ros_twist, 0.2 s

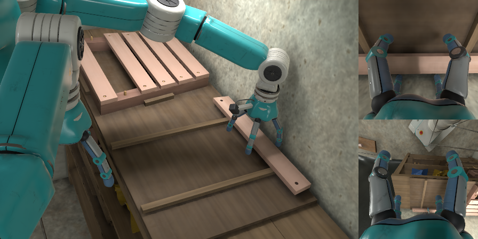R 290 12 1061, 0 0 -100, 0 100 0, 126, tips 0 -73 123, 72 0 123, 0 72 123, -72 0 123. L 567 487 847, -2 1 -100, -100 6 2, 119, tips 0 67 124, 67 0 123, 0 -66 124, -66 0 124. Base. Camera 543 -377 1508, -17 78 -60, 96 28 9

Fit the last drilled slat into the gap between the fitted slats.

right_twist: {linear: {x: 0.000, y: 0.000, z: 0.000}, angular: {x: 0.00, y: 0.00, z: 0.00}}
right_gripper: {position: 0.126}
right_thumb: {thumb_x: 0.000, thumb_y: 0.000, thumb_z: 0.000}
right_index: {index_x: 0.000, index_y: 0.000, index_z: 0.000}
right_middle: {middle_x: 0.000, middle_y: 0.000, middle_z: 0.000}
right_ring: {ring_x: 0.000, ring_y: 0.000, ring_z: 0.000}
left_twist: {linear: {x: 0.000, y: 0.000, z: -0.024}, angular: {x: 0.00, y: 0.00, z: 0.00}}
left_gripper: {position: 0.120}
left_thumb: {thumb_x: 0.000, thumb_y: 0.000, thumb_z: 0.000}
left_index: {index_x: 0.000, index_y: 0.000, index_z: 0.000}
left_middle: {middle_x: 0.000, middle_y: -0.005, middle_z: -0.004}
left_ring: {ring_x: 0.000, ring_y: 0.000, ring_z: 0.000}
cmd_vel: {linear: {x: 0.000, y: 0.000}, angular: {z: 0.00}}
